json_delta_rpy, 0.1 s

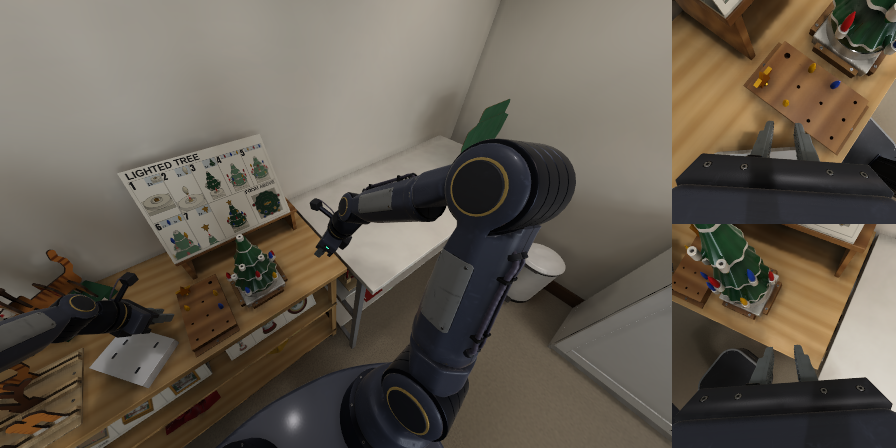R 468 -174 184, 34 30 -89, 67 -74 0, 28. L 502 299 87, 31 -31 -90, -71 -70 0, 28. Base. Camera 47 -33 741, 64 -29 -71, -41 -91 0

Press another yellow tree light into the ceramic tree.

{"right": {"position": {"x": -0.6, "y": -12.7, "z": 0.1}, "rotation": {"roll": -0.2, "pitch": 0.1, "yaw": 1.4}}, "left": {"position": {"x": 6.3, "y": -6.7, "z": -5.2}, "rotation": {"roll": 0.0, "pitch": 0.1, "yaw": -1.8}}}
